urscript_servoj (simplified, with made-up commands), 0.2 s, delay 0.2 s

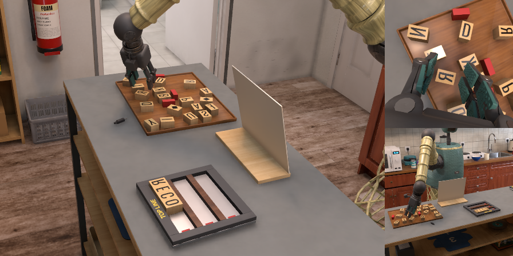R joints 134 22 -28 85 -22 -55 -60, 642 -730 73, -33 -26 -91, -63 78 0, 52. Torso joints 586. Base. Camera 1303 588 752, -47 -72 -51, -85 53 4
servoj([2.3437, 0.3850, -0.4876, 1.4846, -0.3842, -0.9584, -1.0438])
rq_move(137)
set_torso([0.586])
set_base([0.000, 0.000, 0.0000])

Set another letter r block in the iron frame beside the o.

servoj([2.3418, 0.3812, -0.4892, 1.4894, -0.3862, -0.9505, -1.0394])
set_base([0.000, 0.000, -0.0001])
